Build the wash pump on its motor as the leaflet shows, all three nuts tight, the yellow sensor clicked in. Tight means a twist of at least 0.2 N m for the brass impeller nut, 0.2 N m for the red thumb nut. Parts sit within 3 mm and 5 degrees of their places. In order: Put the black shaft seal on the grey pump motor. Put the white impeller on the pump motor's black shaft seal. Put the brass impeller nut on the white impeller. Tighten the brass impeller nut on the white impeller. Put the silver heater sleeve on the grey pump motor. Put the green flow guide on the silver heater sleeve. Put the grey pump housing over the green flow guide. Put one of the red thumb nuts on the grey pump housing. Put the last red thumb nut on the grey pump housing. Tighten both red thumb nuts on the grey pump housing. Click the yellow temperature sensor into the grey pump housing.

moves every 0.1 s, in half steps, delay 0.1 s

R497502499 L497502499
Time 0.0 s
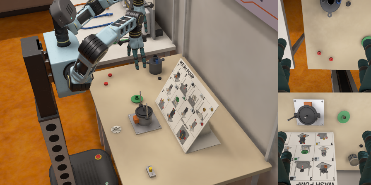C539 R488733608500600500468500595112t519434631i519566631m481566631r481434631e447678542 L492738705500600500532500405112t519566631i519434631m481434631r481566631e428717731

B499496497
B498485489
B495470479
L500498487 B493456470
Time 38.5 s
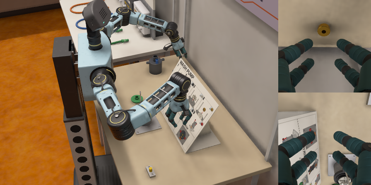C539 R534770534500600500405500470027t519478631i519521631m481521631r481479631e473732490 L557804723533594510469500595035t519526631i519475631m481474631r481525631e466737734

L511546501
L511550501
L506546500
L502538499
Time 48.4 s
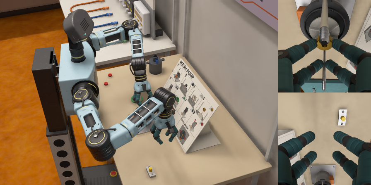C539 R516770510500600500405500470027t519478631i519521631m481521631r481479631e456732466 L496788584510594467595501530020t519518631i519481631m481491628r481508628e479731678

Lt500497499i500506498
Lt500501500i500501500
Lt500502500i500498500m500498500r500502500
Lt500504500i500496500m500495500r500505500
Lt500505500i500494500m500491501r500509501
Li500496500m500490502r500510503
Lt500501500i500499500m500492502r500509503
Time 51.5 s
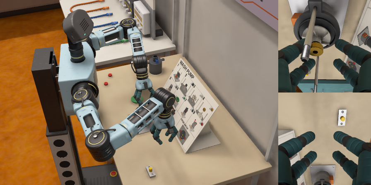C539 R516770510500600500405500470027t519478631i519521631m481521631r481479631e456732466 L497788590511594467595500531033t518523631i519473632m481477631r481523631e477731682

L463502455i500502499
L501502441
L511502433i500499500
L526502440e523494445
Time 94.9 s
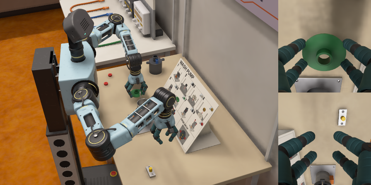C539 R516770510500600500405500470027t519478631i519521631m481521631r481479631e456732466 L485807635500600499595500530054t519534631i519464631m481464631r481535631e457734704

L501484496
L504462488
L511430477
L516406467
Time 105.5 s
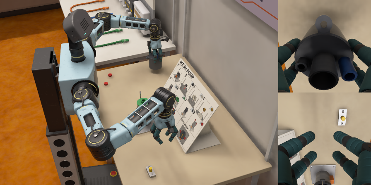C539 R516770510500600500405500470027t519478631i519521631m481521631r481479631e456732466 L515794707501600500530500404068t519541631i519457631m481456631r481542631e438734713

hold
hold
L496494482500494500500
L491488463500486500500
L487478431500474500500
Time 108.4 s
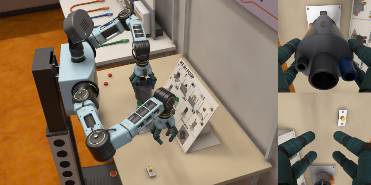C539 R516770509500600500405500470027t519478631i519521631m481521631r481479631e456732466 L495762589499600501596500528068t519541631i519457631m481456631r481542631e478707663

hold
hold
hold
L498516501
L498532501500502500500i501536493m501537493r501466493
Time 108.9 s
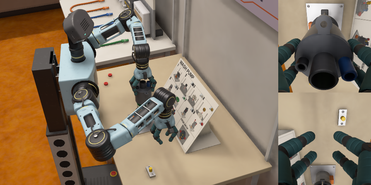C539 R516770510500600500405500470027t519478631i519521631m481521631r481479631e456732466 L495765588499600500595501530068t519541631i519457631m481456631r481542631e479708663

L498552501
L498562501i501536493m501536493r501466493
L496560501i501536493m501536493r501466493
L496548501i501536493m501536493r501466493
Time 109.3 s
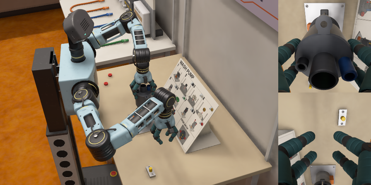C539 R516770510500600500405500470027t519478631i519521631m481521631r481479631e456732466 L495772588499600500596501529068t519541631i519457631m481456631r481542631e480711663

L496528501i501536493m501536493r501466493
Li501536493m501536493r501466493
Li501536493m501536493r501466493
Li501536493m501536493r501466493
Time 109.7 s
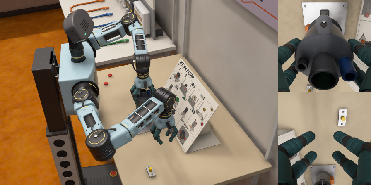C539 R516770510500600500405500470027t519478631i519521631m481521631r481479631e456732466 L495778588499600500596501529068t519541631i519457631m481456631r481542631e481714663

Li501536493m501536493r501466493
L499502503i501536493m501536493r501466493
L497508503i501536493m501536493r501466493
L497514503502498499500i502536493m502536493r502466493
L497520503i502536493m502536493r502466493
L497526503i502536493m502536493r502466493
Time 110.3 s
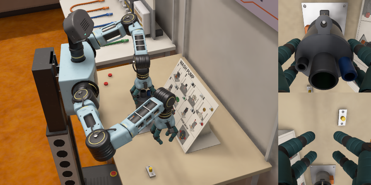C539 R516770510500600500405500470027t519478631i519521631m481521631r481479631e456732466 L495779588499600500596501529068t519541631i519457631m481456631r481542631e481714663

L497528503i502536493m502536493r502466493e502504499
L496526501i502536493m502536493r502466493e501502497
L498516501i502536493m502536493r502466493
L498508501i502536493m502536493r502466493
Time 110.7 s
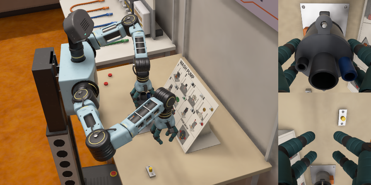C539 R516770510500600500405500470027t519478631i519521631m481521631r481479631e456732466 L495784588499600501595500530068t519541631i519457631m481456631r481542631e482715662

Li502536493m502536493r502466493
Li502536493m502536493r502466493
Li502536493m502536493r502466493
Lt499483498i501527496m501528496r501474496
Lt500494500i500509500m500510500r500491500
Lt500501500i500499500m500499500r500501500
Lt500503500i500497500m500497500r500503500
Lt500505500i500496500m500495500r500505500
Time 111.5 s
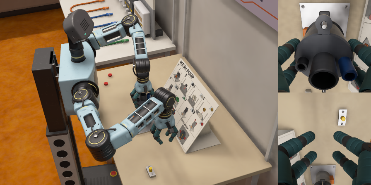C539 R516770510500600500405500470027t519478631i519521631m481521631r481479631e456732466 L495784588499600501595501530072t519543631i519455631m481454631r481544631e482715662

Lt500510500i500492500m500492500r500508500
Lt500508500
Lt500504500i500497500m500498500r500503500
Lm500501500
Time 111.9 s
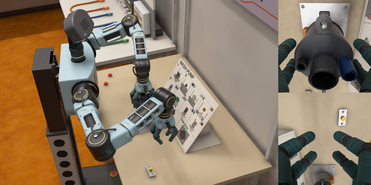C539 R516770510500600500405500470027t519478631i519521631m481521631r481479631e456732466 L495784588499600501595500530088t519552631i519448631m481447631r481551631e482715662

L498486501t500499500
L498466501
L499436503
L498416505
L501414516
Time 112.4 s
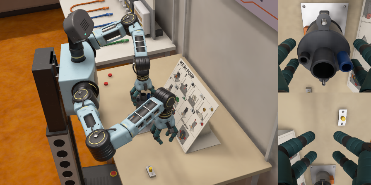C539 R516770510500600500405500470027t519478631i519521631m481521631r481479631e456732466 L495779588499600501595500530087t519551631i519448631m481448631r481551631e481713662

L508426535
L515454569
L520480601
L517506623
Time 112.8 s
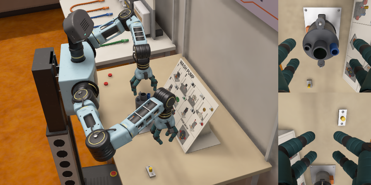C539 R516770509500600500405500470027t519478631i519521631m481521631r481479631e456732466 L496766593500600500595500530087t519551631i519448631m481448631r481551631e478709667

L510520632t500493500i500506500m500506500r500494500
L501530633t500487500i500512500m500512500r500488500
L494536631t500487500i500512500m500512500r500488500
L487540629t500487500i500512500m500512500r500488500
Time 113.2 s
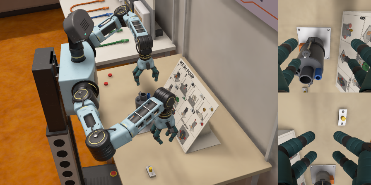C539 R516770510500600500405500470027t519478631i519521631m481521631r481479631e456732466 L499768615500600500595500530075t519545631i519453631m481453631r481546631e470712686

L483544629t500488500i500512500m500512500r500488500e419532589
L476546627t500488500i500512500m500512500r500488500
L471546624t500495500i500511500m500511500r500490500
L467546624502500499500t500496500i500505500m500505500r500495500
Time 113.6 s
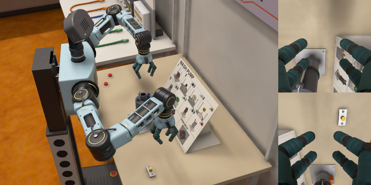C539 R516770510500600500405500470027t519478631i519521631m481521631r481479631e456732466 L497774637500600500595500530045t519529631i519468631m481468631r481532631e456719702

L464548622t500499500
L460548622t500493499i500509498m500509498r500491498
L454550619t499500500i500501500m500501500r500498500
L452548618t500501500i500501500m500501500
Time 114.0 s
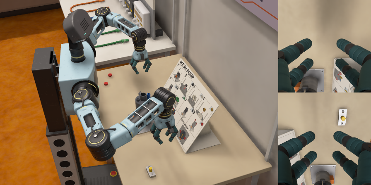C539 R516770510500600500405500470027t519478631i519521631m481521631r481479631e456732466 L491782658500600499595500530034t519524631i519474631m481474631r481526631e438727713

L449548617
L449548617
L447550616
L445550616503498501500
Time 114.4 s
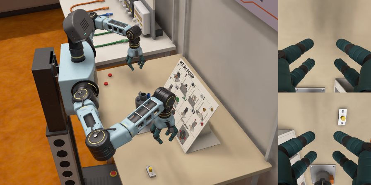C539 R516770510500600500405500470027t519478631i519521631m481521631r481479631e456732466 L483790678500600499595500530034t519525631i519476631m481476631r481525631e417735716

L442550615e402530481
L445548616e412530478
L447546616
L452544612502500499500
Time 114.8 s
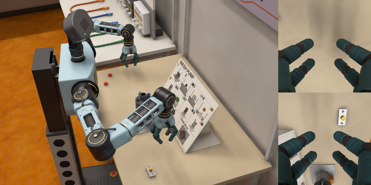C539 R516770510500600500405500470027t519478631i519521631m481521631r481479631e456732466 L474797698500600499595500531034t519525631i519476631m481476631r481525631e399740714

L457540604
L467532583
L479522560
L489514536
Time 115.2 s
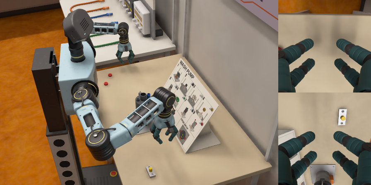C539 R516770510500600500405500470027t519478631i519521631m481521631r481479631e456732466 L467803715501600499595500531034t519525631i519476631m481476631r481525631e390742710

hold
hold
hold
hold
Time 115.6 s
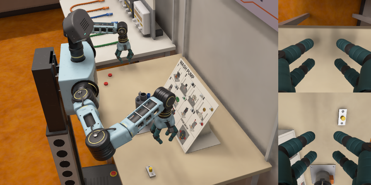C539 R516770510500600500405500470027t519478631i519521631m481521631r481479631e456732466 L465805720500600500595500531034t519525631i519476631m481476631r481525631e390742710

hold
hold
L499506498
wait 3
B499499500
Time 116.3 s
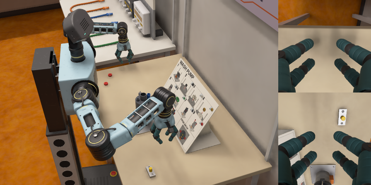C539 R516770510500600500405500470027t519478631i519521631m481521631r481479631e456732466 L465805720500600500595500531034t519525631i519476631m481476631r481525631e390742710

B494494500
B483485500
B471474500
B462466500
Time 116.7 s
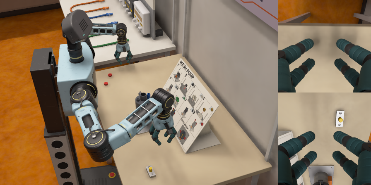C539 R513770507500600500405499470027t519478631i519521631m481521631r481479631e453732463 L463806716500600500595500531034t519525631i519476631m481476631r481525631e387742707

B458461500
B459462500
B464467501
B474476501
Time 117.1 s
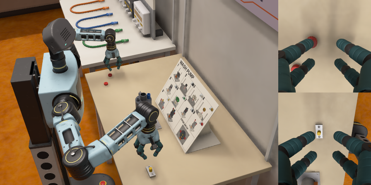C539 R497770487500600501405500470027t519478631i519521631m481521631r481479631e439732446 L447805697501600501595499531034t519525631i519476631m481476631r481525631e373742690

B485486500
hold
hold
hold
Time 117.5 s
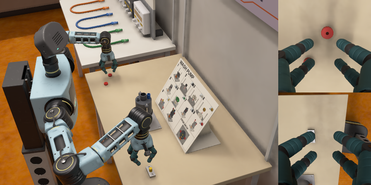C539 R493770482500600501405500470027t519478631i519521631m481521631r481479631e433732438 L442805692501600501595499531034t519525631i519476631m481476631r481525631e367742683

L500504500
hold
hold
hold
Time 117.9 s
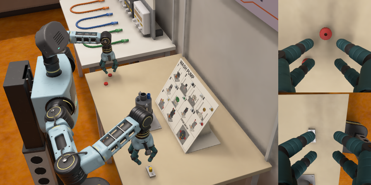C539 R493770482500600500405500470027t519478631i519521631m481521631r481479631e433732438 L443805692500600500595499531034t519525631i519476631m481476631r481525631e367742683

R500502500
L500518500
L501536497
L502552499
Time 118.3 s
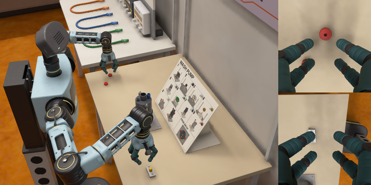C539 R493769482500600500405500470027t519478631i519521631m481521631r481479631e433732438 L443806692500600500595500531034t519525631i519476631m481476631r481525631e367742683

L502558499
L500552500
L499542498
L498526501
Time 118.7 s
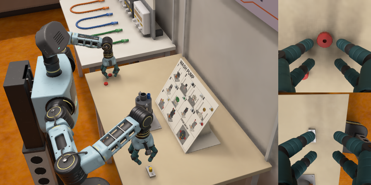C539 R493769482500600500405500470027t519478631i519521631m481521631r481479631e433732438 L443815692500600500595500531034t519525631i519476631m481476631r481525631e369741684

L498514501500500500500
hold
hold
L499504498500502500500t500495500i500505500m500505500r500495500
Lt500490500
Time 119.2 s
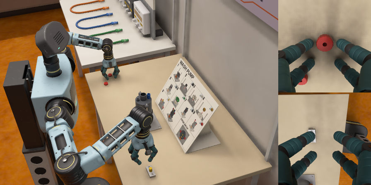C539 R493769482500600500405500470027t519478631i519521631m481521631r481479631e433732438 L443817692500600500595500531034t519525631i519476631m481476631r481525631e370741684

Lt500493500i500505500r500494500
Lt500496500i500505500m500505500r500494500
Lt500502500i500501500r500495500
Lt500499500i500502500m500501500r500498500
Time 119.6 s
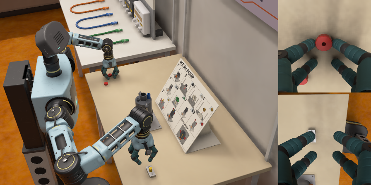C539 R493769482500600500405500470027t519478631i519521631m481521631r481479631e433732438 L443817692500600500595500530023t519518631i519479631m481481631r481519631e370741684

Lt500495499i500507498m500504499r500495498
Lt500491497i500511496m500508497r500492496
hold
L498502501i500511497m500506498r500494498
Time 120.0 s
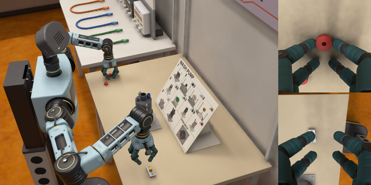C539 R493769482500600500405500470027t519478631i519521631m481521631r481479631e433732438 L443817692500600500595500530022t519518631i519480631m481486630r481513630e370741684

L498492501
L498480501t500493498
L500464500500498500500i500512496e490508495
L499454498
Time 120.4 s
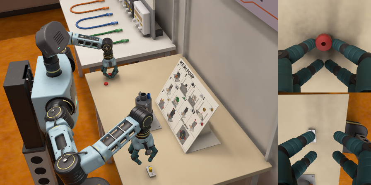C539 R493769482500600500405500470027t519478631i519521631m481521631r481479631e433732438 L443815692500600500595500530021t519517630i519480631m481491628r481507628e370741684

L500456500
R498504501 L497468499
L498482501
hold
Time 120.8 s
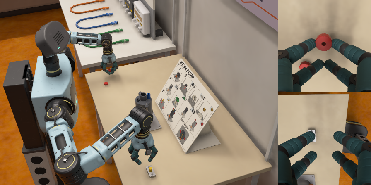C539 R493769482500600500405500470027t519478631i519521631m481521631r481479631e433731438 L443808692500600500595500531021t519517631i519480631m481491628r481507628e368742683

hold
hold
L507498485
L515492465500498500500
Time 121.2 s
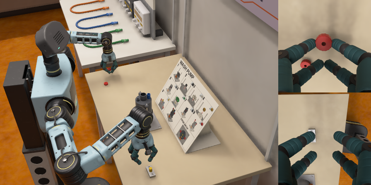C539 R493769483500600500405500470027t519478631i519521631m481521631r481479631e433731438 L443806692500600500595500531021t519517631i519480631m481491628r481507628e368742683

L529480437500494500500
L540470414500490500500
L550462398500488500500
L553458389500488500500
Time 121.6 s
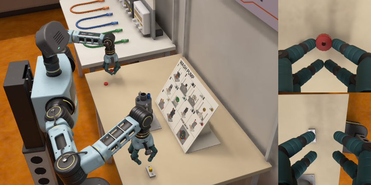C539 R493769483500600500405500470027t519478631i519521631m481521631r481479631e433731438 L449802681500600500594500534021t519517631i519480631m481491628r481507628e372740685

L556456386498488501500
L555454384498488501500
L555454384498488501500
L555452384498490501500
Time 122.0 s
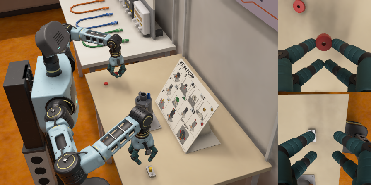C539 R493769483500600500405500470027t519478631i519521631m481521631r481479631e433731438 L458794662499600501591500541021t519517631i519480631m481491628r481507628e385737688

L555452384497490499500
L555452384497488499500e617458485
L555454384497488499500e620452473
L555452384498488501500e620448463
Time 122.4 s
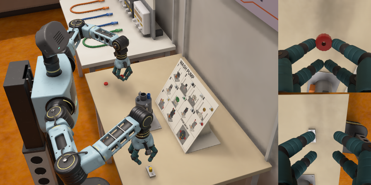C539 R493769483500600500405500470027t519478631i519521631m481521631r481479631e433731438 L468785642499600501588500547021t519517631i519480631m481491628r481507628e405732688

L555452384498488501500e618452451
L555452384498488501500e614454439
L557452383497488499500e607456429
L557452383497488499500e600458421
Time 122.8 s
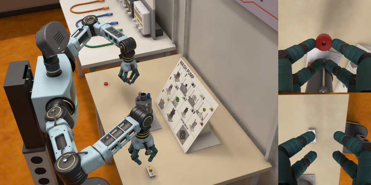C539 R493770483500600500405500470027t519478631i519521631m481521631r481479631e433732438 L478776622498600501585501553021t519517631i519480631m481491628r481507628e426723680

L554452382497488499500e591460414
L554454382497488499500
L554454382499488498500
L557456383499488498500
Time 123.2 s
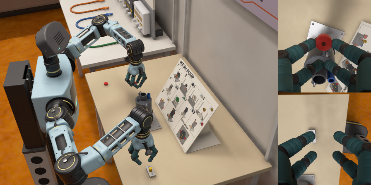C539 R493770482500600500405500470027t519478631i519521631m481521631r481479631e433732438 L488768602498600500581501559021t519517631i519480631m481491628r481507628e442716666

L556458381497488499500
L557464383497488499500
L551476391497488499500
L543492409499490496500
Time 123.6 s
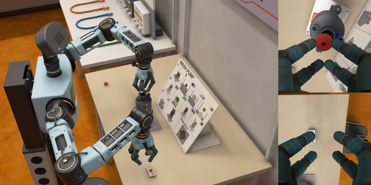C539 R493770482500600500405500470027t519478631i519521631m481521631r481479631e433732438 L498761582497600500576502565021t519517631i519480631m481491628r481507628e454712647

L528512440
L515524469499496496500
L506522492
hold
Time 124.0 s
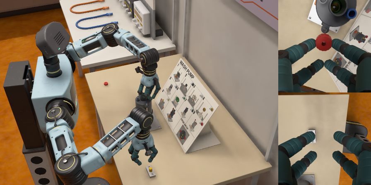C539 R493770482500600500405500470027t519478631i519521631m481521631r481479631e433732438 L502763571498600500574501568021t519517631i519480631m481491628r481507628e458712633

hold
Lt500496499i500509497m500497501r500503501
Lt500497500i500507498m500495502r500505502
hold
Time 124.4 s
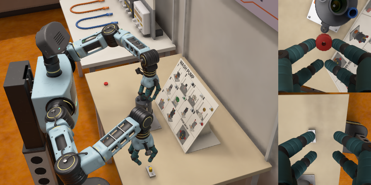C539 R493770482500600500405500470027t519478631i519521631m481521631r481479631e433732438 L503763571499600500573501568021t519518631i519480631m481490628r481508628e458713633

hold
L497500503m500499500r500501500
L495498504
hold
hold
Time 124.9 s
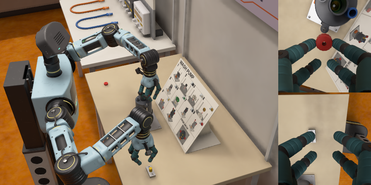C539 R493770482500600500405500470027t519478631i519521631m481521631r481479631e433732438 L503763571499600500573501568022t519518632i519480631m481487630r481512629e458713633

hold
L496512506
L494524506
L494540506
